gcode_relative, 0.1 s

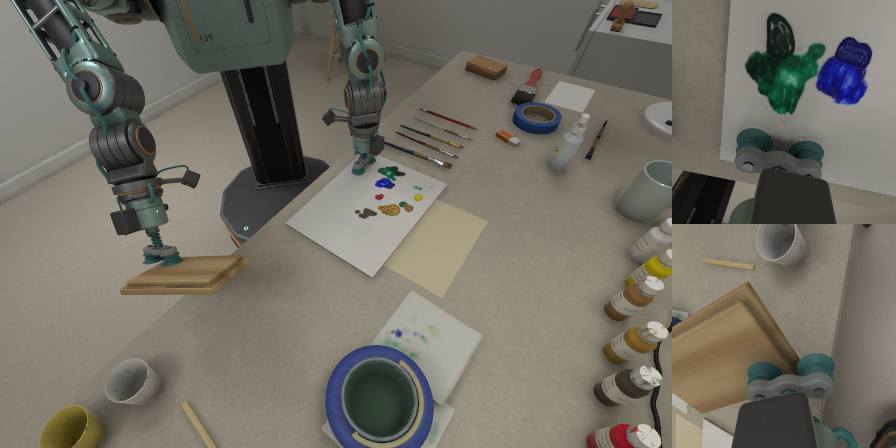R 748 -88 120, 63 9 -77, -34 -86 -38, 0. L 446 293 3, 0 0 -100, 71 -70 0, 0. Camera 1080 187 564, -63 2 -77, 11 99 -7

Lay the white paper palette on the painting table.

G4 P0
